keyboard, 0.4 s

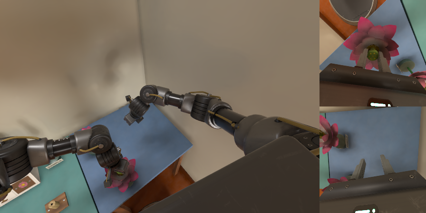R -156 670 461, -32 91 28, 65 0 76, 44. L -198 737 207, 0 100 0, -97 0 24, 29. Base. Head -24 50. Camera 1636, 0 77 64, 100 0 0

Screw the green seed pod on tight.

L> f3 e27 x29
